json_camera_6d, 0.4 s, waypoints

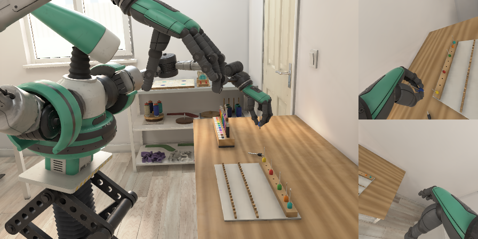R 4 -58 511, 5 96 28, 97 1 -24, 96, tips 15 -12 123, 21 106 124, 4 106 125, -13 107 122, -28 104 102. L 296 9 1169, 10 96 26, -78 -8 63, 4, tips 15 -38 124, 24 -57 125, 6 -56 125, -10 -42 56, -22 -41 52. Base. Camera 522, -5 -96 -28
{"right": {"position": [0.004, -0.058, 0.511], "rotation": [0.234, -0.283, 0.930, 0.971, 0.014, -0.239], "gripper": 0.096, "thumb": [0.015, -0.012, 0.123], "index": [0.021, 0.106, 0.124], "middle": [0.004, 0.106, 0.125], "ring": [-0.013, 0.107, 0.122], "little": [-0.028, 0.104, 0.102]}, "left": {"position": [0.296, 0.009, 1.169], "rotation": [-0.622, 0.263, -0.737, -0.776, -0.084, 0.625], "gripper": 0.004, "thumb": [0.015, -0.038, 0.124], "index": [0.024, -0.057, 0.125], "middle": [0.006, -0.056, 0.125], "ring": [-0.010, -0.042, 0.056], "little": [-0.022, -0.041, 0.052]}, "base": [0.000, 0.000, 0.000]}

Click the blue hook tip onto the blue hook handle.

{"right": {"position": [0.003, -0.057, 0.511], "rotation": [0.234, -0.283, 0.930, 0.971, 0.014, -0.240], "gripper": 0.096, "thumb": [0.015, -0.012, 0.123], "index": [0.021, 0.106, 0.124], "middle": [0.004, 0.106, 0.125], "ring": [-0.013, 0.107, 0.122], "little": [-0.028, 0.104, 0.102]}, "left": {"position": [0.272, -0.048, 1.251], "rotation": [-0.397, 0.285, -0.872, -0.912, -0.013, 0.410], "gripper": 0.000, "thumb": [0.016, -0.055, 0.118], "index": [0.022, -0.048, 0.122], "middle": [0.005, -0.048, 0.121], "ring": [-0.011, -0.042, 0.056], "little": [-0.022, -0.041, 0.051]}, "base": [0.000, 0.000, 0.000]}
